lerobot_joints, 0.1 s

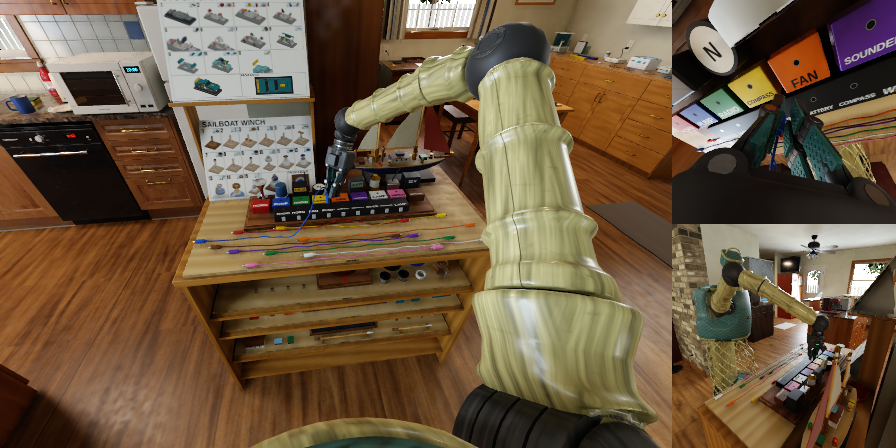R joints 127 37 19 75 -22 -67 -116, 829 -426 104, -13 33 -93, -92 -39 -1, 11. Torso joints 621. Base. Head -29 39. Camera 125 -43 620, 67 -38 -64, -49 -87 0
{"j1.pos": 127.1, "j2.pos": 37.0, "j3.pos": 18.9, "j4.pos": 75.4, "j5.pos": -22.1, "j6.pos": -67.4, "j7.pos": -116.2, "grip.pos": 10, "t1.pos": 621.1, "forward.pos": 0.0, "left.pos": 0.0, "turn_left.pos": 0.0, "pan.pos": -29.5, "tilt.pos": 39.5}

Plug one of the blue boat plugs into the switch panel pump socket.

{"j1.pos": 126.4, "j2.pos": 37.0, "j3.pos": 19.0, "j4.pos": 75.3, "j5.pos": -22.1, "j6.pos": -66.8, "j7.pos": -116.4, "grip.pos": 0, "t1.pos": 621.1, "forward.pos": 0.1, "left.pos": 0.0, "turn_left.pos": 0.0, "pan.pos": -29.5, "tilt.pos": 39.4}
